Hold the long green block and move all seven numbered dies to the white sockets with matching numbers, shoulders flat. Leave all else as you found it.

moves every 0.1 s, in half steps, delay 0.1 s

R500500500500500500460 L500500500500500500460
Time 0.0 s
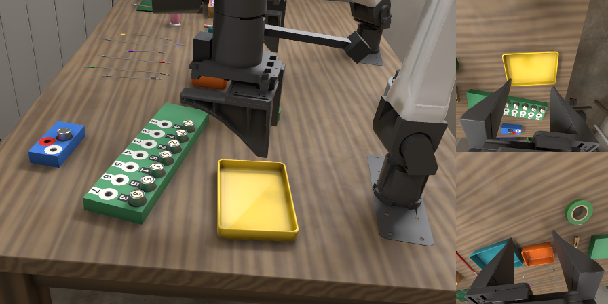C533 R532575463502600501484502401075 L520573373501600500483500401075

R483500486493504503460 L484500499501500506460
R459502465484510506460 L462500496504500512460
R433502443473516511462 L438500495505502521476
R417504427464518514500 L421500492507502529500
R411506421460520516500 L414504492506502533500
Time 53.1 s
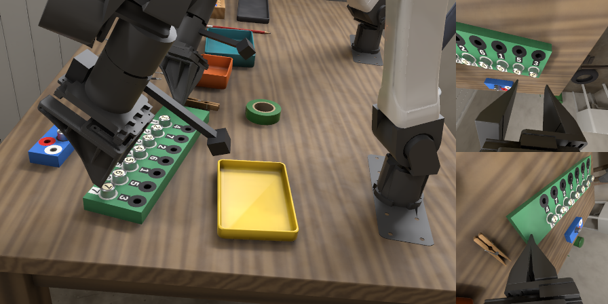C533 R489591427465576445463435433000 L471582367449585514478503403062

R518438541507500497540 L524460492
R511428537503502502540 L519472496
R508438527499502504540 L514480497
R509458518499500504540 L506486499
R508480513502500501533
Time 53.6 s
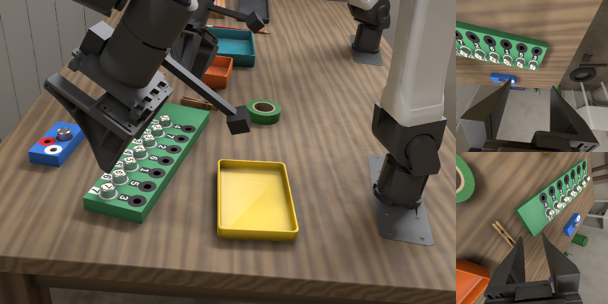C533 R493581433467579448461438431042 L476574365449585514477502403075

R506494509
R504500508501500498500
hold
hold
hold
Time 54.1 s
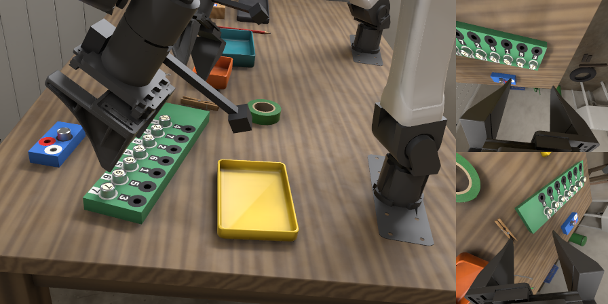C533 R494579434467579448461439431075 L476574365449585514478502403075

hold
hold
hold
hold
hold
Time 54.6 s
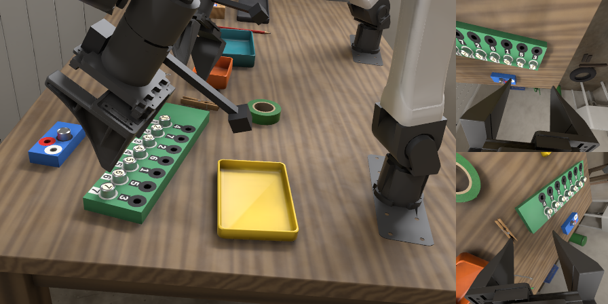C533 R494580434467579448461439431075 L476574365449585514478502403075

hold
hold
hold
hold
hold
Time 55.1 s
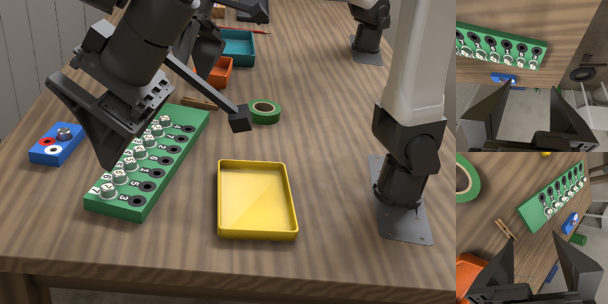C533 R494580434467579448461439431075 L476574365449585514478502403075

done
